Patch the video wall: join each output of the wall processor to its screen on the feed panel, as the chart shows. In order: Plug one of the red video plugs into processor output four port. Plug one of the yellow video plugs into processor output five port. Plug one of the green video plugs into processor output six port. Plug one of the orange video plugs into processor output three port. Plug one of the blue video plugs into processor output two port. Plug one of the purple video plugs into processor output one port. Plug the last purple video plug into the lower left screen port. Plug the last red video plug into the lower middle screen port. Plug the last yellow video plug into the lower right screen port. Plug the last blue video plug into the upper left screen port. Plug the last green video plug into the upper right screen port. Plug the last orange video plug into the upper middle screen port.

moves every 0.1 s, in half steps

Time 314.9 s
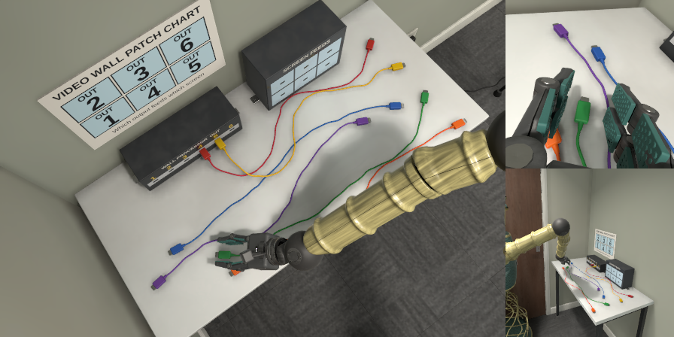C571 R462779287419558507508500600046e594665314

R499522502501494511500
R501530504502494513500
R499532504502494513500
R497530501501496511500
R497526501500498506500
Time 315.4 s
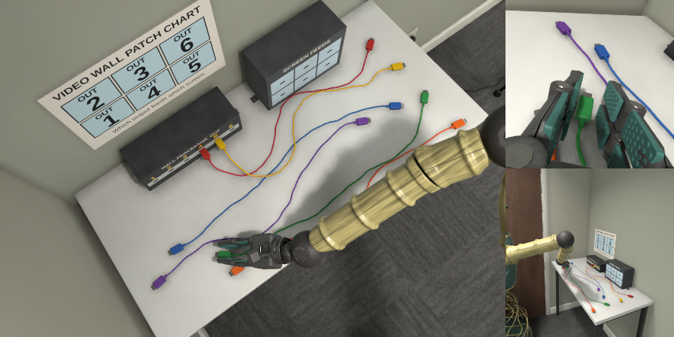C571 R462786288413550503504500600027e600685324

R498520499
R498512499
hold
R500504500500500500473
hold
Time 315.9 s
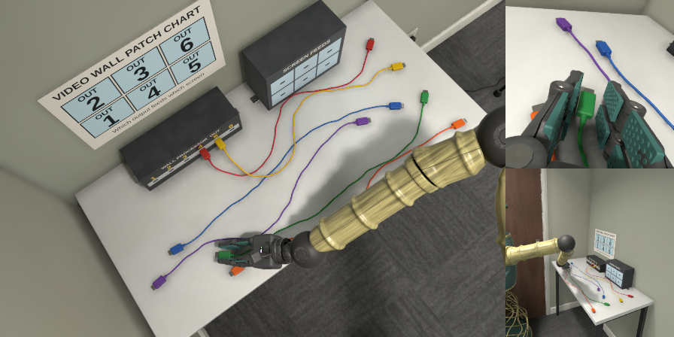C571 R462789288413549503503500600026e601689325

hold
hold
hold
hold
R499498502
R501490504
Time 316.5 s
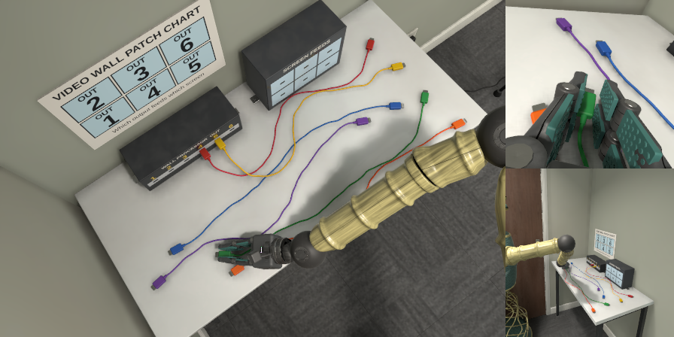C571 R462788288413549503503500600019e601689325

R501476511500504500500
R503464518500508500500e504458487
R505456535500514500500e506446481
R508458553500520500500
R511462575500528500500
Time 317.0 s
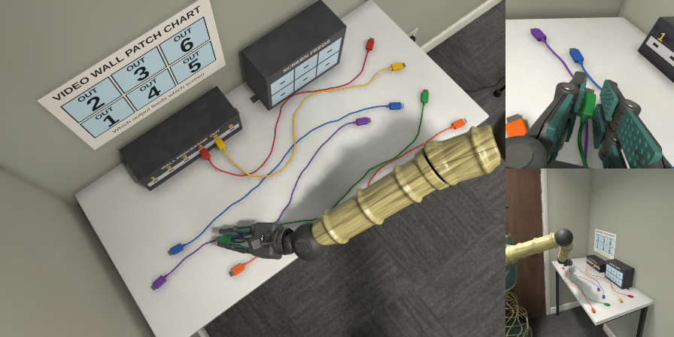C571 R463779298414548514516500599019e604679322

R514468593500534500500
R517472602500538500500
R518476607500538500500
R517482609500540500500e489466484
R518490607501540498500
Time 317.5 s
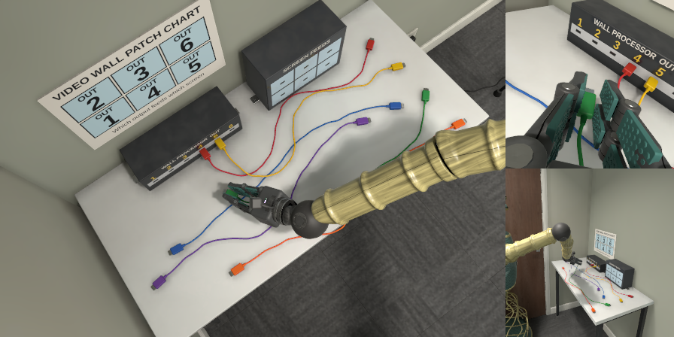C571 R468772327423548542548501588019e606670318

R516496606501540498500
R516502606500540500500
R516506604502538501500
R513510595502534501500e467502498
R506516578500528500500e463506498
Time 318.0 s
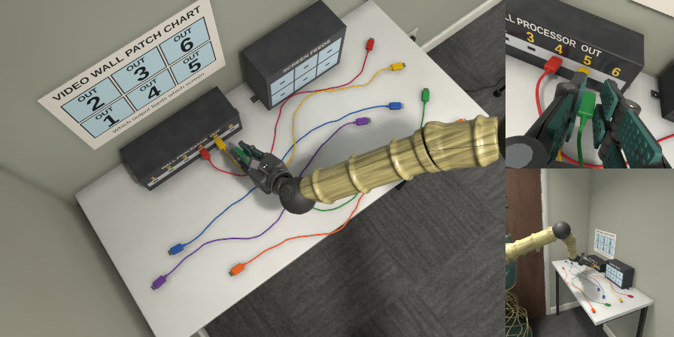C571 R472773352440548563573500569019e600668317

R500522563500522500500
R496526545501516498500
R493524529501510498500
R493518516500506500500
R494512511
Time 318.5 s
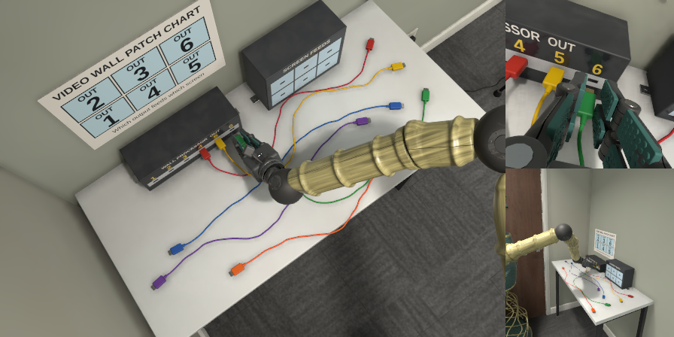C571 R471779364449549571581500558019e592673318

hold
hold
hold
hold
R498500506
